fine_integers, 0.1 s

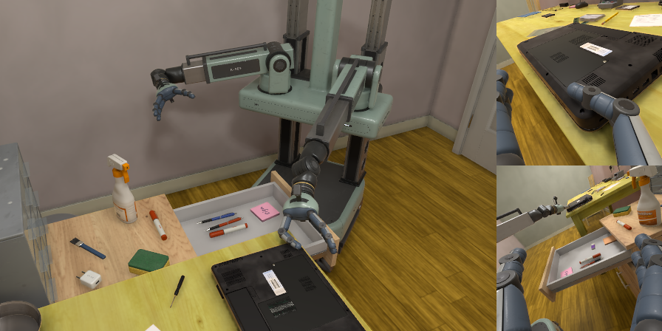R 481 -381 310, 64 76 -7, 68 -61 -39, 126, tips 0 -75 146, 12 74 147, -12 74 147. L 927 285 278, 92 27 -27, 22 -95 -21, 66, tips 0 -5 137, 12 -88 140, -12 -88 140. Camera 1651 531 1000, -74 -38 -55, -46 89 1
48124,-38067,30991,-17945,-4227,-13849,12610,0,-7487,14559,1151,7361,14675,-1152,7361,14675,92654,28488,27816,-22881,-822,-16773,6572,0,-479,13691,1151,-8756,14006,-1152,-8766,13989

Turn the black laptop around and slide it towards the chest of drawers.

48165,-38089,30926,-17960,-4231,-13831,12610,0,-7487,14560,1151,7360,14675,-1152,7360,14675,91958,28755,26692,-22840,-795,-16676,7622,0,726,14697,1151,-8792,13984,-1152,-8802,13967
